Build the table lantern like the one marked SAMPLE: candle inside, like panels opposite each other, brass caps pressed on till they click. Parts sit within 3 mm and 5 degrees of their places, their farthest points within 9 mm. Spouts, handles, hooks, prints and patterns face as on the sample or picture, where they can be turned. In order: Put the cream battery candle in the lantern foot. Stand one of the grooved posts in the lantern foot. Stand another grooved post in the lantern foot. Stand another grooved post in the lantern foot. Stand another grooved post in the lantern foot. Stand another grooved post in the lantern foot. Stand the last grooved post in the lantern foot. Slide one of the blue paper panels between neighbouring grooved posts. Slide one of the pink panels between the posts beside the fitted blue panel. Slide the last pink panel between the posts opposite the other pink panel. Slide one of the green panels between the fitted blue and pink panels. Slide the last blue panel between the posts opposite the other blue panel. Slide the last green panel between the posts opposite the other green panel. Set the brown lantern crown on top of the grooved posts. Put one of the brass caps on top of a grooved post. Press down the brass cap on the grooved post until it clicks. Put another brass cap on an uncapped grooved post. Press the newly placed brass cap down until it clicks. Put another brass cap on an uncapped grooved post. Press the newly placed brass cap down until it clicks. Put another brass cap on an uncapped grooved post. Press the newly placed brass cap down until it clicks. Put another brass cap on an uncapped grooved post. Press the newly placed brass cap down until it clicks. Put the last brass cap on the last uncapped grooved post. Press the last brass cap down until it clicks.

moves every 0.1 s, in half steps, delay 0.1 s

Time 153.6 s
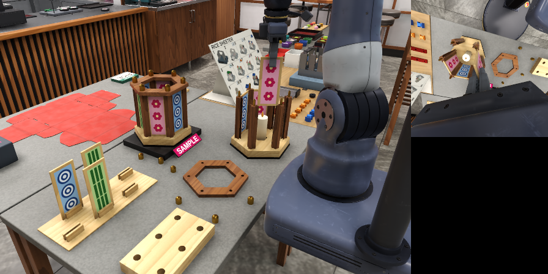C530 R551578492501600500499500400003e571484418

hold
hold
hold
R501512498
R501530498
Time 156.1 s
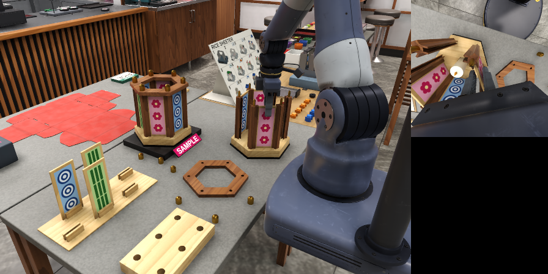C530 R550619492501600500501500400017e564493442

hold
hold
R501482498
R499462497500498500500
R497436497500496500500
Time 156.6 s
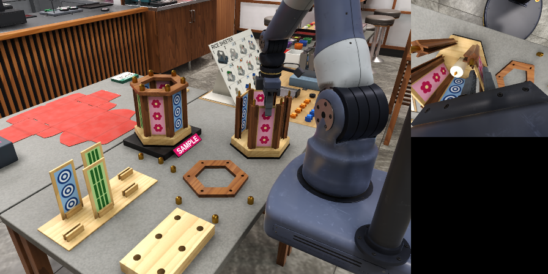C530 R550617492501600500501500400017e564493441

R489420494500494500510
R473434481500490500500
R452460469500486500500
R431486457500482500500
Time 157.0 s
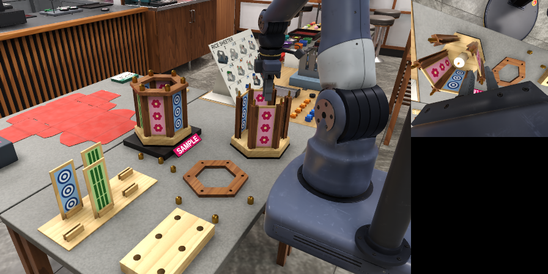C530 R547603490501600500506500400027e566488430

R414500446500480500500
R407506441500478500500
R404508438500478500500
R407510441497478501500
